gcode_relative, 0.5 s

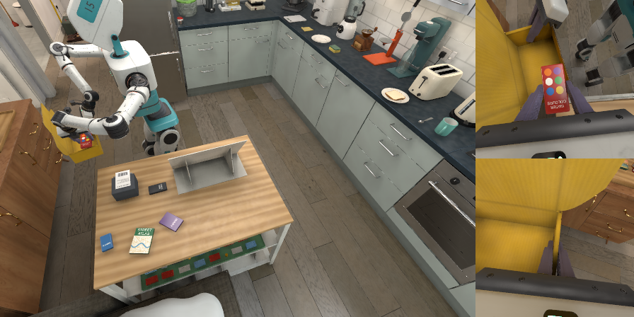R 457 -39 865, 61 0 -79, 0 -100 0, 9. L 416 175 951, -7 -41 -91, -99 14 1, 55. Base. Camera 181 1412 1913, -35 -55 -76, -86 51 2

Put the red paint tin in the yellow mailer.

T1 G91 G1 X0.0 Y0.0 Z0.0 A0.0 B0.0 C0.0 S0.0
T2 G91 G1 X17.4 Y-62.1 Z-32.1 A0.0 B-0.3 C6.6 S45.4
